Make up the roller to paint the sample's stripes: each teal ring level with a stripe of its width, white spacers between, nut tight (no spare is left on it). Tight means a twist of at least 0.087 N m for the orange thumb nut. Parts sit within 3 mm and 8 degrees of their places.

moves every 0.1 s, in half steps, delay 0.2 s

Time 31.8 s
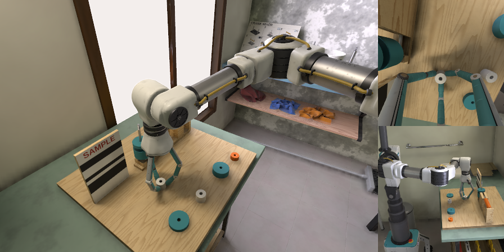C535 R482627353500600500562500422026t500480699i516509699m483510699e566540387

R495422503e504462501
R488392510e499442496
R477372524
R466368538
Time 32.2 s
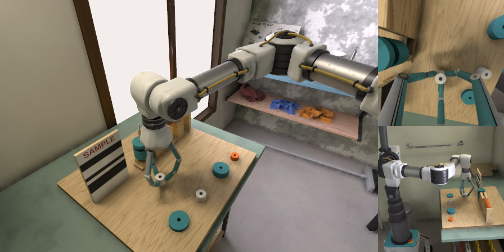C535 R482620353500600500562500421024t500481698i515509698m484510698e567538388

R456372553
R446378563
R440384568e463452469
R441392566
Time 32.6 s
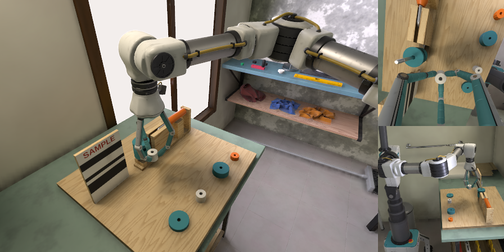C535 R477602359500600500562500421024t500481698i515509698m484510698e566528386

R451416556
R464440542
R479466527
hold
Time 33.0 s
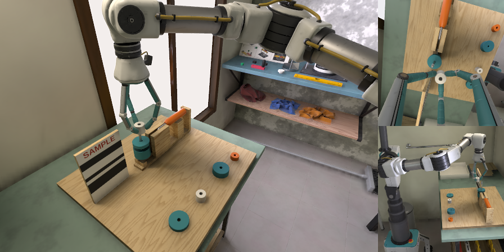C535 R467584370500600499562499422024t500481698i515509698m484510698e559521381

hold
hold
hold
R499498508
R499496518
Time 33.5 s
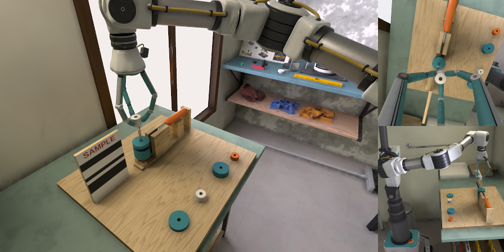C535 R465582373500600500562500422024t500481698i515509698m484510698e557520379

R498500524
R498504522
R499510514
R501514506
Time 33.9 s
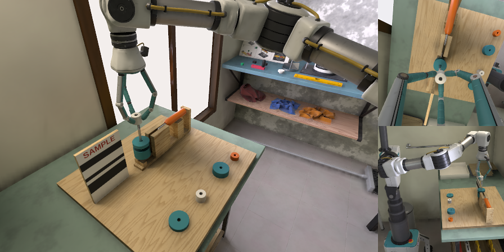C535 R465582376500600500562500422024t500481698i515509698m484510698e557520379

R502516500
R500518498
R501528496
R501542496e499516504
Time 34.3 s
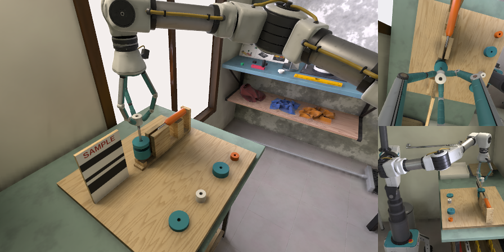C535 R465584378500600500562500422024t500481698i515509698m484510698e557521379

R501562496
R500576498
R500572498
R501556496
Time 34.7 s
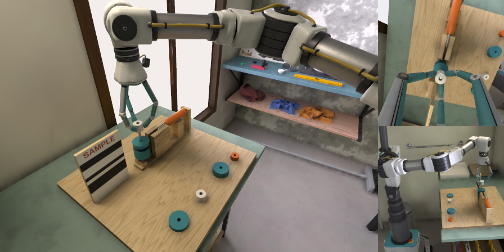C535 R465592378500600500562500422024t500481698i515509698m484510698e557524380

R501532496
hold
R501504496
hold
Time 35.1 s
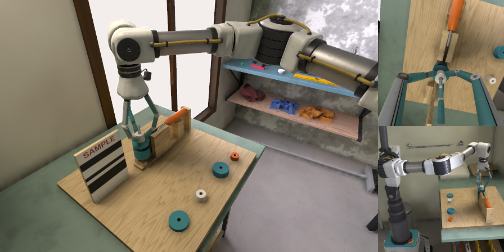C535 R465600378500600500562500422024t500481698i515509698m484510698e557529381

hold
R501498496500498500500t500506499i490495497m508495498
R500498498500494500500t500502499i497498499m503498499
Rt500499500i501500500m499500500
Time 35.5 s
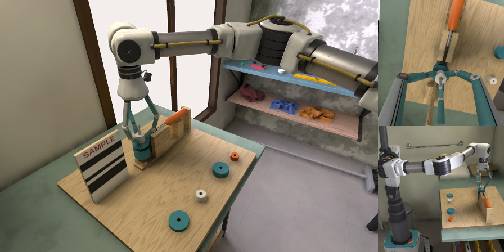C535 R465601378500600500562500422024t500481698i515509698m484510698e557529381

R500496498500494500500t500499500i501501500m499501500
R501480496500500500500t500498500i502501500m499501500
R503458496500504500500t500498500i502501500m498501500
R507420495500506500500t500494500i506503500m495503500e503460494
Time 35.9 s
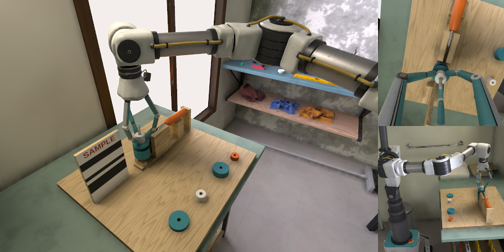C535 R465601378500600500564500423028t500479699i517510699m482511699e557529381

R520396493t500488500i511506500m490506500
R555410488t500484501i515508501m486508501
R595448483t500482501i516509501m484509501
R624498480t500484500i515509500m485509500e613498560
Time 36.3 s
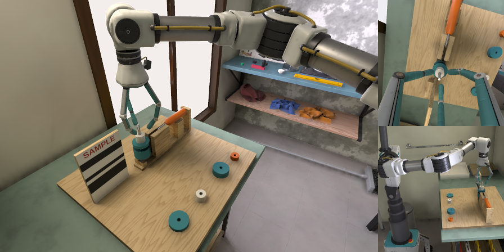C535 R466589377500600500562500422048t500469699i526515699m474515699e558524381

R636532481t500490500i510506500e619512559
R637556477
R633568476
R631576476
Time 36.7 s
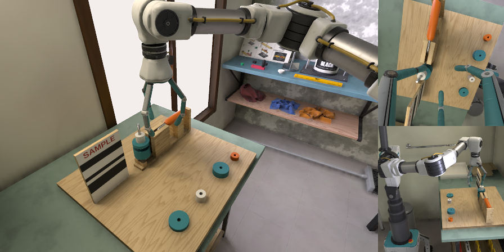C535 R482587375499600500562500422085t500451699i542524699m458525699e574522389

R628578477
R628578477e611538525
R626580477
R622584478
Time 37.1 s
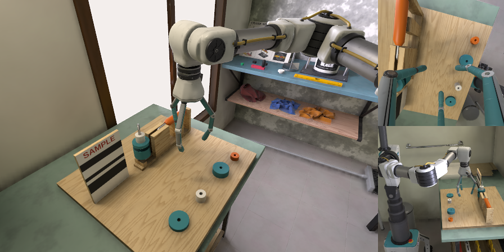C535 R506601372500600500562500422087t500450699i543525700m457525699e592528396

R612584478
R589574482
R561560487
R534538492
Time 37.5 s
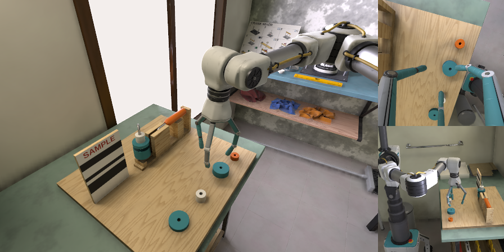C535 R523613369500600500562500422087t500450699i543525700m457525699e610534398

hold
hold
hold
hold
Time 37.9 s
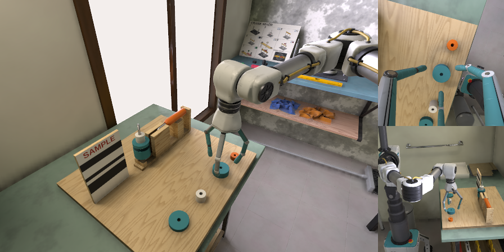C535 R531621368500600499562500422087t500450699i543525700m457525699e617538399

R498522498t500503500i498499500m502498500
R498542498t500508500i493496500m507495500
R498546498t500512500i490494500m510494500
R498532498t500512500i490494500m510494500
R498514498t500505500i496497500m504498500
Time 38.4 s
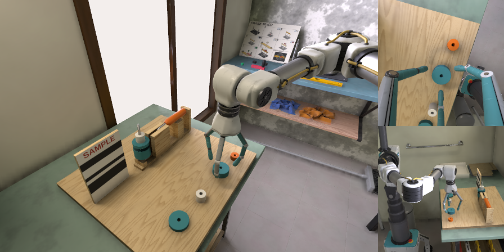C535 R531625368500600499562499422076t500456699i539522700m461522699e616540399

Rt500505499i494496499m506497499
Rt500502500i498499500m502499500
Rt500504500i496498500m504498500
Rt500502500i497499500
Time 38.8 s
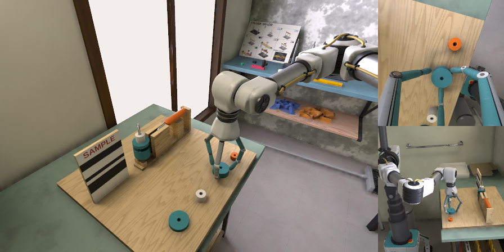C535 R530628368500600499562500422057t500466699i530517699m470517699e616542399

Rt500507499i491495498m509495499
R500496498t500510498i486492497m513492497
R498484498m513492497e502488500
R490466498i487493497m513493497
R469440502t500508498i488494497m512495497
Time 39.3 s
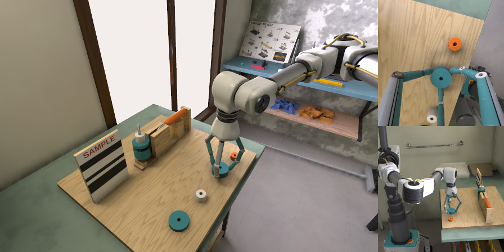C535 R530628368500600499562500422051t500469699i528516699m472516699e616542399

R448418507t500507498i490495497m511495497
R425406510t500506499i490495498m510495498
R410402512m511495498
R398406513t500508498i487493497m512494497e414452490
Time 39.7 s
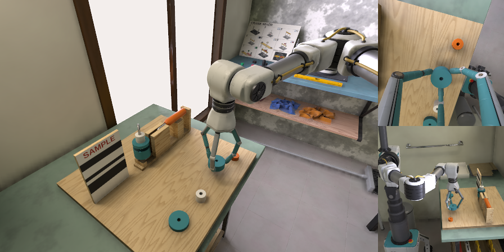C535 R525619369500600500562500422051t500469699i528516699m472516699e613538399

R393410515t500508498
R389412516502500500500
R389414516t500507499
R390416514
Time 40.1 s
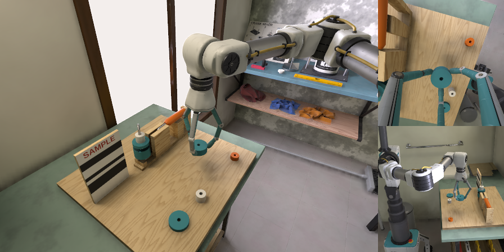C535 R512606372500600499562499422051t500470698i528516699m472516699e599531397

R389416516
R390420514
R393426515e405466456
R413444510
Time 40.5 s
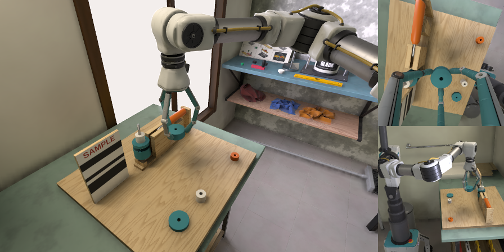C535 R491591375500600500562500422051t500469699i528516699m472516699e583525393

R435460508
R463478503
hold
Ri488494497
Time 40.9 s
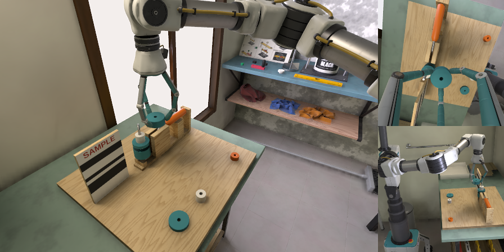C535 R478583377501600500562499422051t500469699i528516699m472516699e570520386

hold
hold
hold
R472498499
R445496500
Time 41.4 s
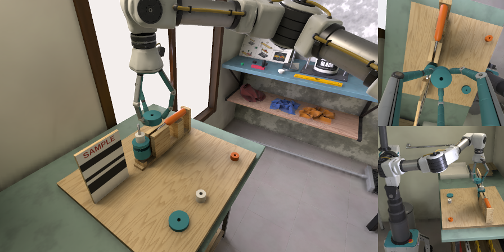C535 R476582377500600500562500422051t500469699i528516699m472516699e568520385

R429500499
R435504498
R460510499
R480514498
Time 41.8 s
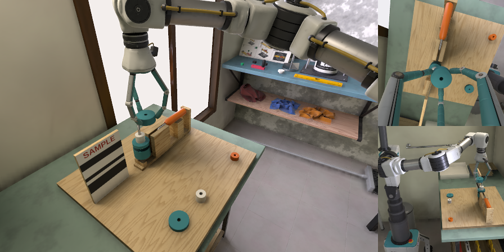C535 R470582378500600500562500422051t500469699i528516699m472516699e561520382

R494518499
R498520498
R501532496
R501544496e501522506
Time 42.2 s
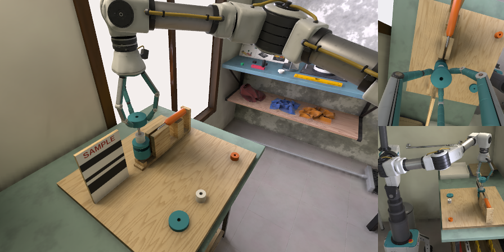C535 R465585378500600500562500422051t500469699i528516699m472516699e556522379

R501550496e503524507
R500546498e501518504
R500530498e500514502
Re500512502
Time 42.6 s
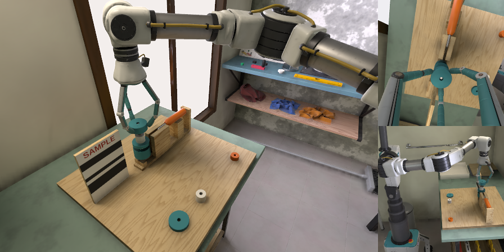C535 R464591378500600500562500422051t500469699i528516699m472516699e557525380

hold
hold
hold
hold
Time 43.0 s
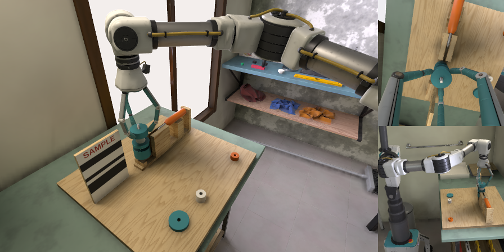C535 R464595378500600500562500422050t500469699i528516699m472516699e557526380

R501498496500498500500t500505499i490496498m510496498
R501498496500496500500t500502500i497498500m503499500
R501498496500494500500t500499500i501500500m499500500
R501496496500494500500t500499500i501501500m499501500
R500482498t500498500i501501500m499501500
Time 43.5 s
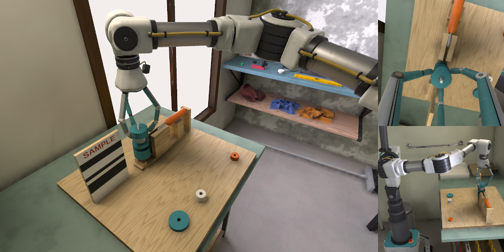C535 R464595378500600500563500422051t500469699i528516699m472516699e557526380

R505464497t500498500i502501500m498501500
R527440499500496500500t500495500i504502500m496502500
R555430500500490500500t500495500
R591450505500484500500i502502500e581478544
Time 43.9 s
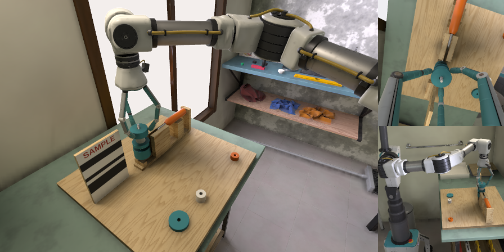C535 R464594378500600500565500424055t500467699i530517699m470517699e557526380

R619484508500482500500e611492557
R633518508500482500500e623506560
R637540509500482500500
R635552509500482498500
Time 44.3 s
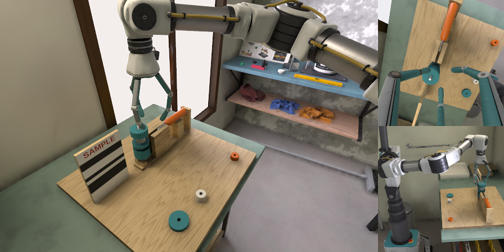C535 R476585379500600500570500428064t500462699i533519699m467519699e568522386

R633560507500482498500
R631564506498482498500
R631564506498482498500
R631564506498482500500
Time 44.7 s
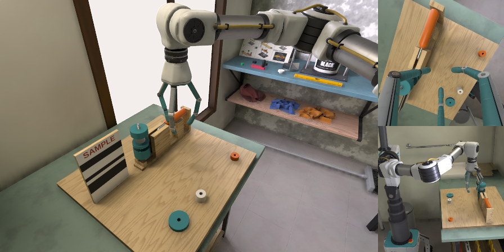C535 R497593381499600501577501436064t500462699i533519699m467519699e589526395

R629566506500480500500
R629568508500480500500
R627570507500480498500e627532495
R623572507500482498500
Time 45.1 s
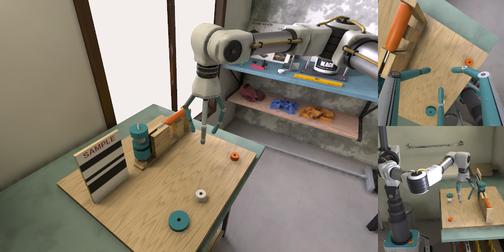C535 R516602383499600500582500443064t500462699i533519699m467519699e609532398

R613574505500482498500
R589564502500484500500
R561552501500486500500
R533534500
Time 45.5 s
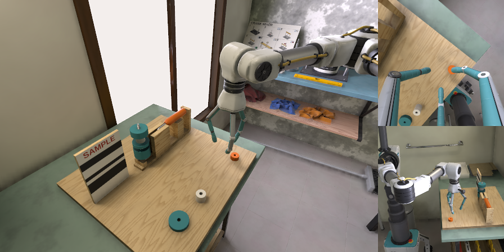C535 R536614384500600500588500452064t500462699i533519699m467519699e629538397

hold
hold
hold
hold
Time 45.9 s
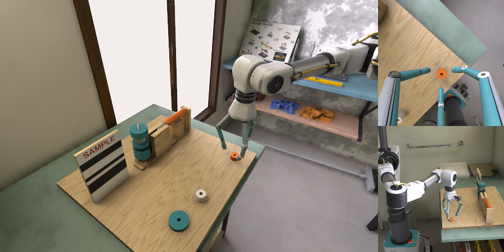C535 R546622385500600500591500458064t500462699i533519699m467519699e637541396

R500516498t500502500i498498500m502499500
R500534498t500508500i493496500m507496500
R501536496t500511500i490494500m510494500
R501526496t500511500i490494500m510494500
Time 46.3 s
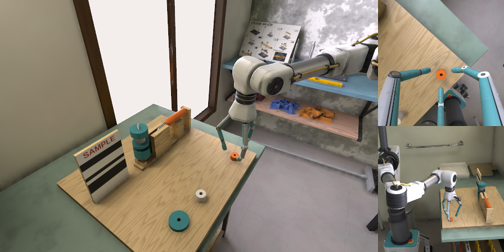C535 R546624385500600500591500458061t500463699i532518699m468519699e637541395

R499512496t500510500i490495500m510495500
Rt500503500i495497499m504498499
Ri499499500m501500500
Rt500499500i499499500m500499500
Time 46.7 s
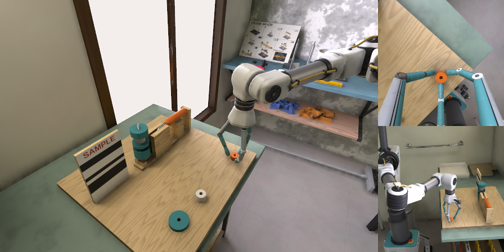C535 R546628385500600500591500458035t500476699i521512699m479512699e636542396

Rt500506499i493496498m507496499
Rt500501500i499499500m501500500
R500496498i499499500m501500500
R494482497500496500500t500505499i492496498m507496498
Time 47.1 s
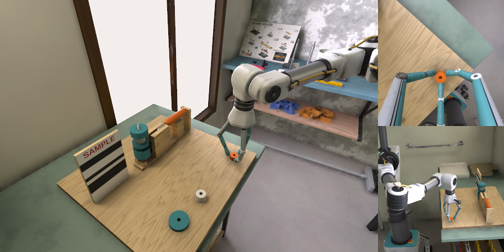C535 R546629385500600500591500458028t500478699i517510699m482510699e636543396

R487464495500492500500t500511497i485492495m514492495
R461440493500488500500t500512496i484491494m516491494
R433420489500484500500e439466513
R405410486500480500500
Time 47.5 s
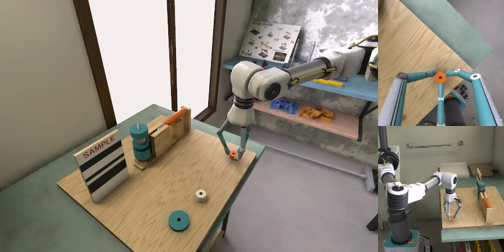C535 R545626385500600500592500461026t500479699i516509699m483510699e636542396

R387408485500480500500
R379412484500478498500i485490494
R375416483500478500500
R371418480500478500500
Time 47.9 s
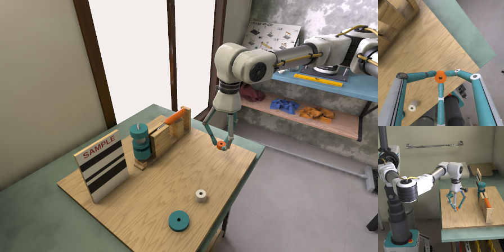C535 R530612383500600500595500470026t500480698i516509699m483510698e623537398

R371422480502480500500
R370424480502480502500e375464481
R369424482502480502500e377464473
R367426481500480502500e376464465
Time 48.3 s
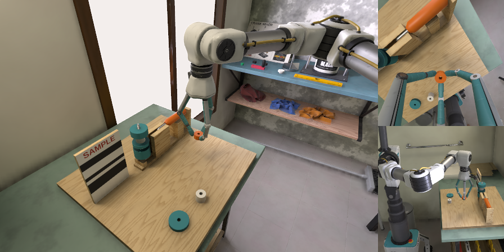C535 R512602381500600500598499480026t500480698i516509699m483510698e602531398

R367426481500478500500e374462454
R368434479500478500500
R371440480502480502500
R393460482502482502500
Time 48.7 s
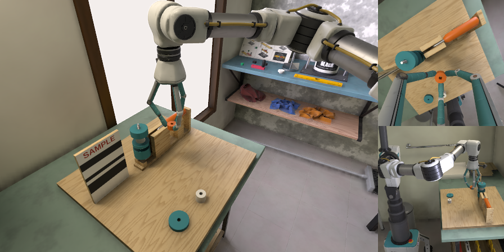C535 R488589379501600499600499493026t500480698i516509699m483510698e581524392

R419480487502484502500
R453494491
R476498496
hold
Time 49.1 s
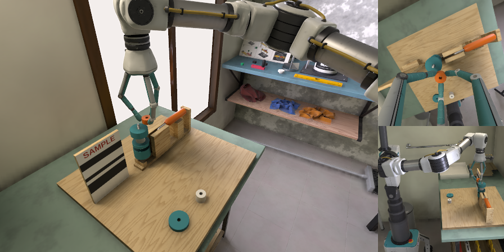C535 R471583376500600500600500503026t500480698i516509699m483510698e564521384

hold
hold
hold
R489496502
R479496506
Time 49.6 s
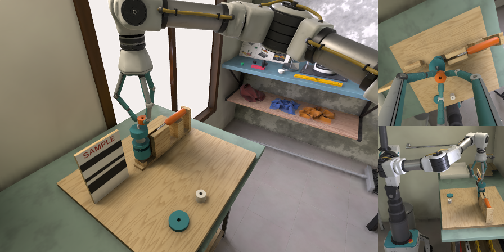C535 R469583376500600500600500505026t500480698i516509699m483510698e561522382

R474500507
R477504506
R485510503
R492514500
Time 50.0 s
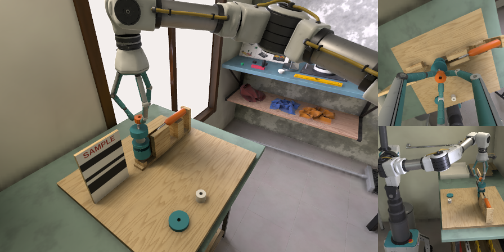C535 R466583377500600500600500505026t500480698i516509699m483510698e559522381

R496516497
R500518498
R501518496
R500520498500504500500
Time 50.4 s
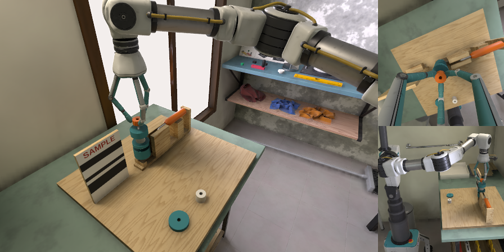C535 R465586378500600500600500505026t500480698i516509699m483510698e557523380

R501516496500532500500e498506502
R501508496500564500500e498498500
R501500496500600500500e500488498
R501500494500624500500
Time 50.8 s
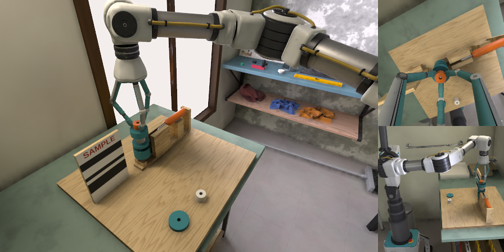C535 R465589378500600500600500496026t500480698i516509699m483510698e557525380

R501500494500638500500i484492494m515492495
R499500494500644500500e493490495
R499500496500646500500
R499500496500646500500
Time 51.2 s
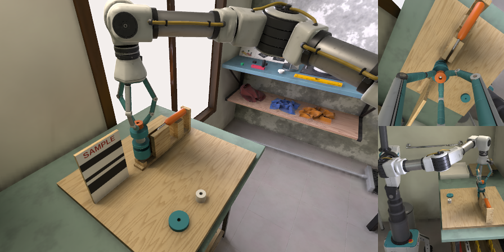C535 R465589378500600500583500444026t500479698i516508699m484510698e557523380

R499500496500646500500e495492495
R499500496498646500500
R496498497498646500500e493488493
R496500497500646500500
